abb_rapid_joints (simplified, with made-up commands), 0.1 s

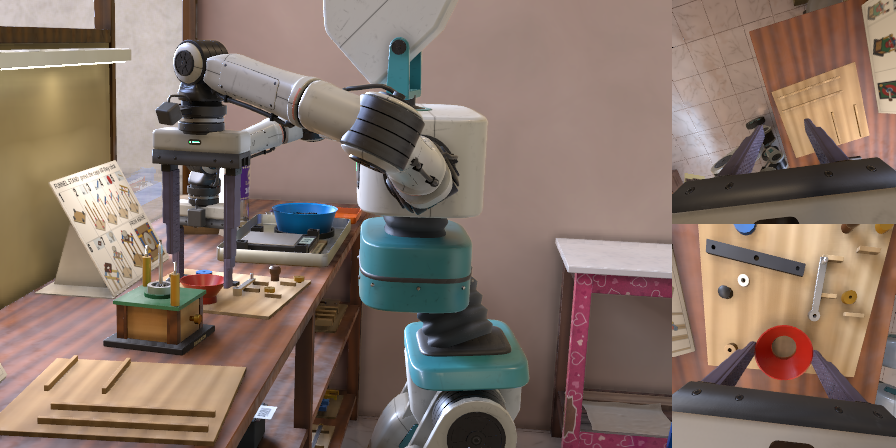R joints 98 54 -110 101 -88 76 -27, 463 -289 55, 0 0 -100, -96 29 0, 102. L joints 147 70 -125 110 -67 103 113, 370 370 273, 0 0 -100, 97 -24 0, 75. Torso joints 321. Base. Camera 170 1712 573, 1 -98 -19, -100 -1 3
T_ROB_R: MoveAbsJ [98.1,54.2,-109.9,100.9,-88.0,76.2,-27.3], v10, fine, tool0;
T_ROB_R: g_MoveTo 102.1;
T_ROB_L: MoveAbsJ [146.8,70.3,-124.9,109.8,-67.2,102.8,112.7], v10, fine, tool0;
T_ROB_L: g_MoveTo 74.7;
Set_torso [320.5];
Set_base [0.0,0.0,0.0];

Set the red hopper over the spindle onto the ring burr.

T_ROB_R: MoveAbsJ [98.5,54.3,-109.7,101.1,-87.7,76.7,-27.4], v20, fine, tool0;
T_ROB_R: g_MoveTo 98.1;
Set_base [-0.2,0.0,0.0];
